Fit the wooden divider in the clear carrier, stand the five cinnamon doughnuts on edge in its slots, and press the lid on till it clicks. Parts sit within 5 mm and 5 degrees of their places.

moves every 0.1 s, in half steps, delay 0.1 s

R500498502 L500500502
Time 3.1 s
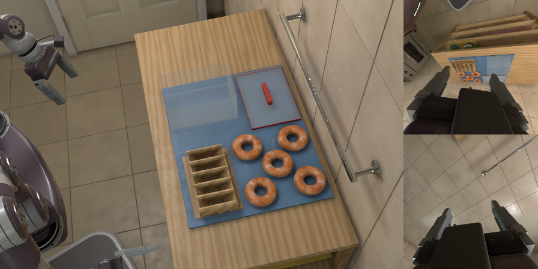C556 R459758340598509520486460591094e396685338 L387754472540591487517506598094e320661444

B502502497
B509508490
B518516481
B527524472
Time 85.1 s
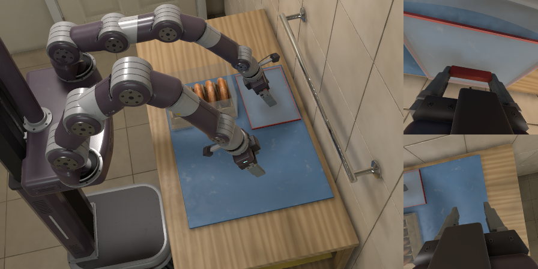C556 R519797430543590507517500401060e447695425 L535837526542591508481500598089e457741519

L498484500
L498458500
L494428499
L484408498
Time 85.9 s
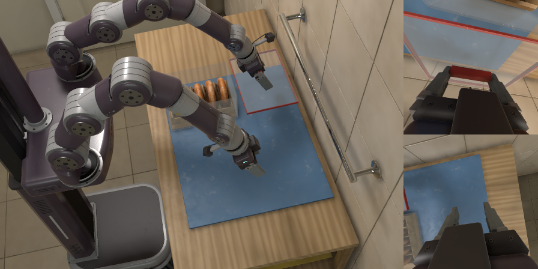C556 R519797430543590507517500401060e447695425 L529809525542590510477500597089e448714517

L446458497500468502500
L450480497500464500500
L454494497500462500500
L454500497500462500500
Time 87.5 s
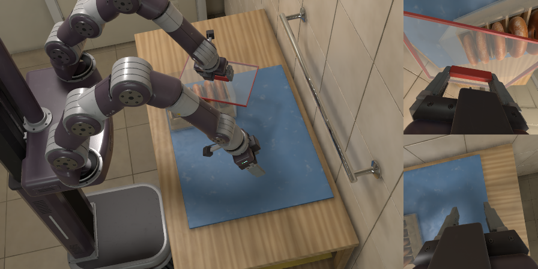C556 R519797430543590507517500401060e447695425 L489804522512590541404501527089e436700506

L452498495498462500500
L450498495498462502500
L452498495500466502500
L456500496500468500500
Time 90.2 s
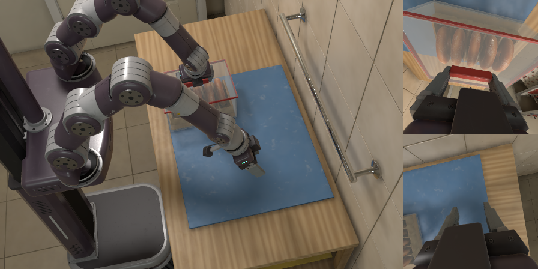C556 R519797430543590507517500401060e447695425 L472809520491591541402500479089e436700504

L498506502
hold
hold
hold
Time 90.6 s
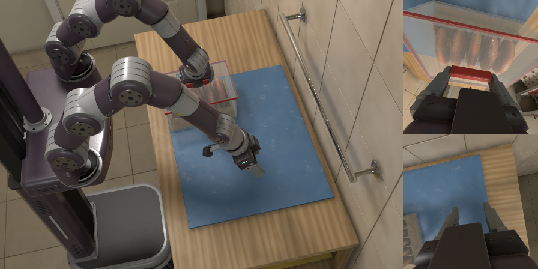C556 R519797430543590507517500401060e447695425 L472809520491591541402500479089e437701504

L498508500
L498512500500500500500
L498518500
L498522502
hold
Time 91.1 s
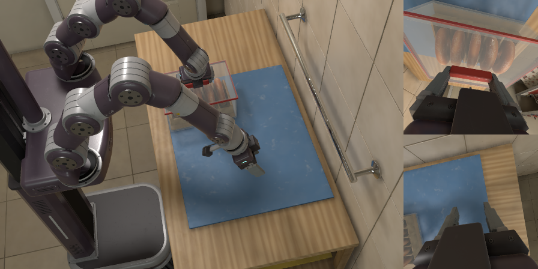C556 R519797430543590507517500401060e447695425 L472810520491591541402500479089e437701504

hold
L498514502
L498506502
L498498502
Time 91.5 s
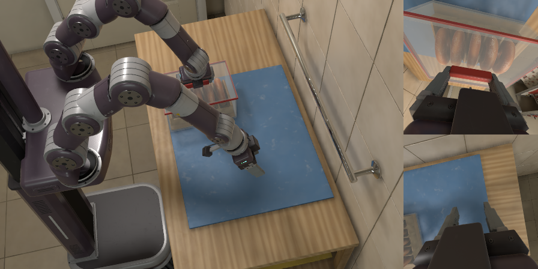C556 R519797430543590507517500401060e447695425 L472810520491591541402500479089e437701504

L498492502
hold
hold
hold
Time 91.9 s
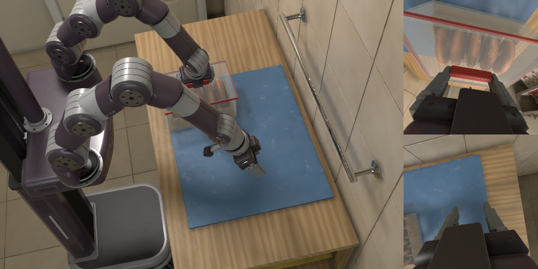C556 R520797430543590507517500401060e447695425 L472810520491591541402500479089e436701504

hold
hold
L498492498500500500514
hold
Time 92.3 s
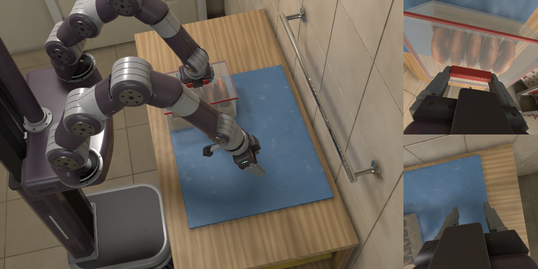C556 R519797430543590507517500401060e447695425 L472810520491591541402500479089e436701504

L496498500
hold
L498492498
L501472488
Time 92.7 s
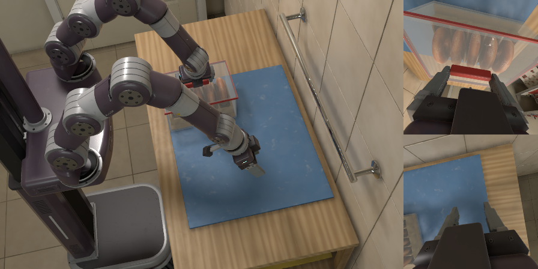C556 R519797430543590507517500401060e447695425 L472809520491591541402500479094e436700504

L502448480
L500428478
L502426480
L501446488500500500500
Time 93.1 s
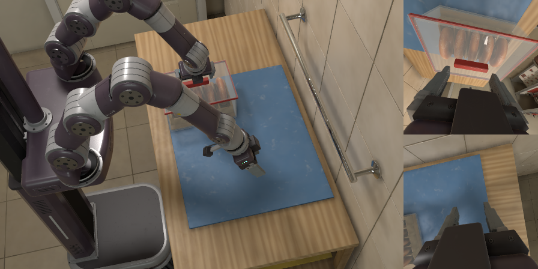C556 R519797430543590507517500401060e447695425 L472799516492591541402501479094e431695503

L496476496
hold
L498498502500500500500
hold
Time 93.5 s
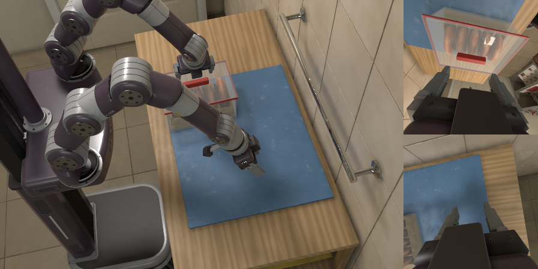C556 R519797430543590507517500401060e447695425 L473792515492591541402501480094e428692503

hold
hold
L498500500
hold
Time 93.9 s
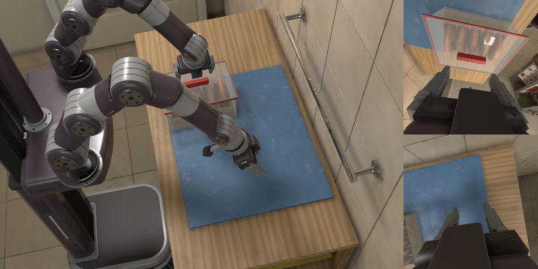C556 R519797430543590507517500401060e447695425 L473792515492591541402501480094e428692503

hold
hold
hold
hold
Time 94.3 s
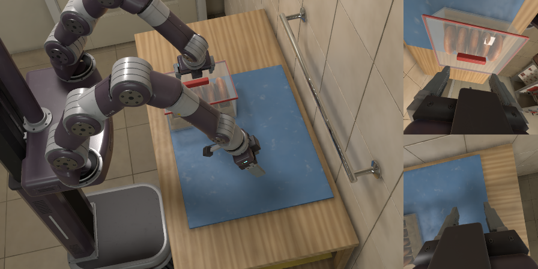C556 R519797430543590507517500401060e447695425 L473792514492591541402501480094e428692503

done
